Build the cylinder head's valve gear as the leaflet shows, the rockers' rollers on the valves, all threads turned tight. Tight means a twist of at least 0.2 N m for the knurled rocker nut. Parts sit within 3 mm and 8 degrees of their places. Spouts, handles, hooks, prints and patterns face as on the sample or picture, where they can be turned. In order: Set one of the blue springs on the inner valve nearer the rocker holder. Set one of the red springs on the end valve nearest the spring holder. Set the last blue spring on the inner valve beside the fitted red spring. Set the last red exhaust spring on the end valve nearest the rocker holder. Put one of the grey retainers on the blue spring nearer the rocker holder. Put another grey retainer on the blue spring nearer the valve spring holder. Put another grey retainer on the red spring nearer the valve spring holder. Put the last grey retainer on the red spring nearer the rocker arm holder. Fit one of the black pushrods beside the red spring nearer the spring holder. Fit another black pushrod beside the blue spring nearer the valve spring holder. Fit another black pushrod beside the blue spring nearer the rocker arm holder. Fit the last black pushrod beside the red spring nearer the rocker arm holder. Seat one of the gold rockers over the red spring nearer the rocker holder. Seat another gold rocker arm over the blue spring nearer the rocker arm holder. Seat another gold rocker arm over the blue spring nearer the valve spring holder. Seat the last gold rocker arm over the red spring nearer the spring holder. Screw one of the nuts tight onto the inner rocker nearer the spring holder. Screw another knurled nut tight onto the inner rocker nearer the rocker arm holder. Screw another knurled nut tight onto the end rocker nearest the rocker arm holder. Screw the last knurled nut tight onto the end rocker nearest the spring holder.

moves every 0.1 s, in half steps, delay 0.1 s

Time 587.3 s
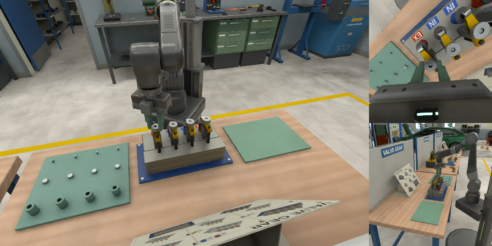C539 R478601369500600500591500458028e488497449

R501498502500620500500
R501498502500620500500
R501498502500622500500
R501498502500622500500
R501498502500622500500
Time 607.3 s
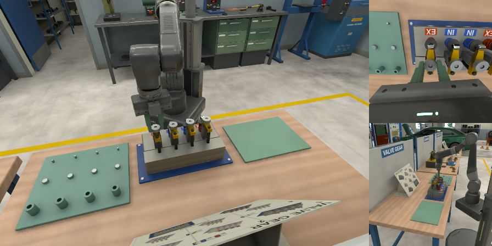C539 R478602369500600500597500525028e488497448

R501500502500616500500
R500500500500616500500
R499500503500616500500
R499500503501616502500
R499500503501616502500
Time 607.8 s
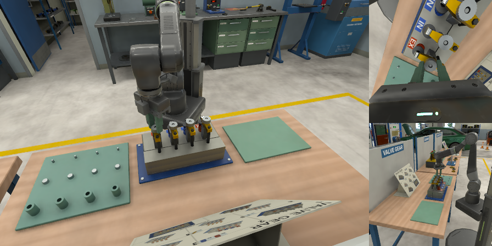C539 R478602369500600500568500427028e488497448

R501500502500616500500
R501500502500616500500
R499500503500616500500
R499498503500616500500
R499498503500616500500
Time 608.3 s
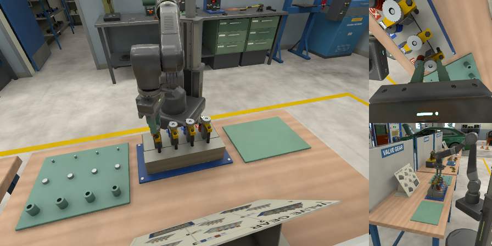C539 R478602369500600500468500405028e488497448

R499498503500612500510
R499498503500584500509
R499498503500550500500
R499498503500524500500
hold
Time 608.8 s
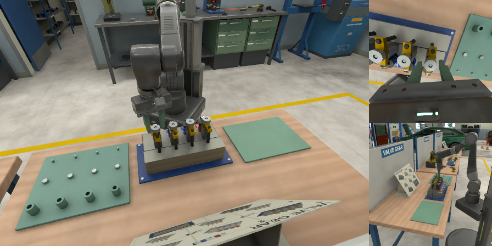C539 R477602369500600500412500452037e488497448

R500500500
hold
hold
hold
R501498502500456500500
R501498502500412500500
